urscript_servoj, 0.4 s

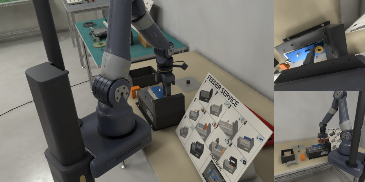R joints -2 23 119 0 37 29, 359 12 974, 0 0 -100, -45 -89 0, 35. Torso joints 582. Base. Camera -449 -792 1629, 54 69 -48, 75 -66 -10
servoj([-0.0403, 0.4097, 2.0790, -0.0005, 0.6486, 0.5109])
rq_move(175)
set_torso([0.582])
set_base([0.000, 0.000, 0.0000])

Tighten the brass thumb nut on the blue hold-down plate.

servoj([-0.0370, 0.4085, 2.0788, 0.0040, 0.6515, -0.4459])
set_base([0.000, 0.000, 0.0002])
